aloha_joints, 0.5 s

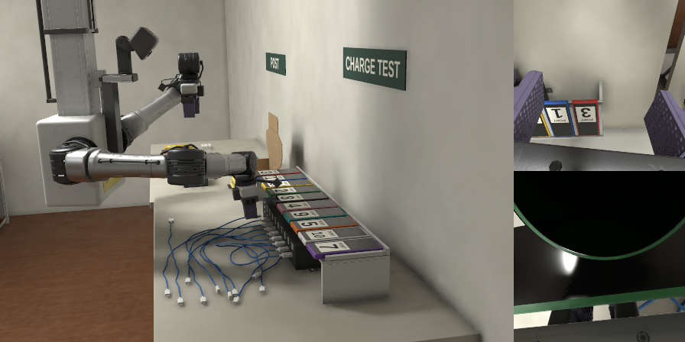R joints 92 21 -101 94 -93 77 60, 546 -41 42, 10 3 -99, 22 -98 -1, 16. L joints 122 51 -79 123 129 -107 81, 330 207 347, 0 0 -100, 0 100 0, 94. Torso joints 254. Base. Camera 685 -1866 613, -6 97 -23, 100 5 -3
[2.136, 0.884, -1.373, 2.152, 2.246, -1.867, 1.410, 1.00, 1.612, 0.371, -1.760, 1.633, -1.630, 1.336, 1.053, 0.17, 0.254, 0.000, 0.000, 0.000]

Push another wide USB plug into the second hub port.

[2.136, 0.884, -1.373, 2.150, 2.245, -1.868, 1.408, 1.00, 1.602, 0.326, -1.750, 1.514, -1.616, 1.336, 0.978, 0.00, 0.254, 0.000, 0.000, 0.000]
